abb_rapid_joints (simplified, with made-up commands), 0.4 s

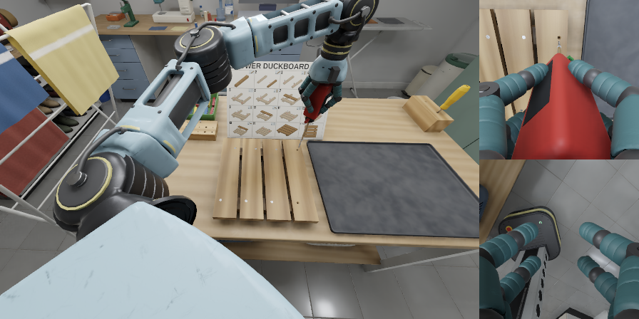R joints 85 81 -80 123 -88 95 -36, 389 -318 151, 0 0 -100, -20 -98 0, 36, tips 19 -26 131, 19 26 131, -19 26 131, -19 -26 131. L joints 104 31 -89 64 -82 101 -14, 578 205 250, 0 -2 -100, 67 -74 1, 15, tips 22 15 128, 19 -16 130, -19 -15 129, -19 18 131. Torso joints 739. Base. Head 44 52. Camera 109 52 553, 44 44 -78, 70 -71 0
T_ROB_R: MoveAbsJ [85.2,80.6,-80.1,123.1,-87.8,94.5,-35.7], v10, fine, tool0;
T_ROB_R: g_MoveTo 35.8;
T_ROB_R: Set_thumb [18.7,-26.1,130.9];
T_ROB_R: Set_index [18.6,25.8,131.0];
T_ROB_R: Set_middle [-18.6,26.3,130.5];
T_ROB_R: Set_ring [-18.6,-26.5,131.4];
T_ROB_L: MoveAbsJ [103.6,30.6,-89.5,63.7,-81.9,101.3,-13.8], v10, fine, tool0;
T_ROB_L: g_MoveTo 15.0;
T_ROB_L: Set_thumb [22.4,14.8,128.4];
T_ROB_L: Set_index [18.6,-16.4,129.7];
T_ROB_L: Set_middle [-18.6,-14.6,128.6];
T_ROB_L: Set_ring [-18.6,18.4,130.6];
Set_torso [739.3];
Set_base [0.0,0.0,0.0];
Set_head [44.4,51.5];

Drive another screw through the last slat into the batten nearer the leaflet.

T_ROB_R: MoveAbsJ [85.2,80.7,-80.1,123.2,-87.8,94.5,-35.7], v10, fine, tool0;
T_ROB_R: g_MoveTo 35.9;
T_ROB_R: Set_index [18.6,25.9,130.9];
T_ROB_R: Set_middle [-18.6,26.6,130.6];
T_ROB_R: Set_ring [-18.6,-26.2,131.4];
T_ROB_L: MoveAbsJ [102.5,30.9,-90.0,64.1,-82.8,99.9,-13.9], v40, fine, tool0;
T_ROB_L: g_MoveTo 0.5;
T_ROB_L: Set_thumb [19.3,-15.1,110.4];
T_ROB_L: Set_index [16.6,26.6,98.7];
T_ROB_L: Set_middle [-20.6,28.3,90.7];
T_ROB_L: Set_ring [-20.6,-27.7,96.6];
Set_base [0.0,0.2,0.0];
Set_head [44.3,51.5];
